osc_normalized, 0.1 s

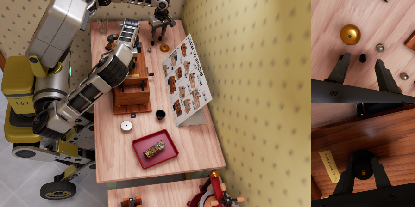R 362 124 903, -1 0 -100, -2 100 0, 32. L 541 371 840, 0 0 -100, -94 -34 0, 48. Base. Camera 260 -723 1844, 17 54 -83, 98 -15 10

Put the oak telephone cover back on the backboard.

[-0.001, 0.001, -0.027, 0.000, 0.000, 0.000, 0.99, 0.000, 0.000, 0.000, 0.000, 0.000, 0.000, 0.13, 0.000, 0.000, 0.000]
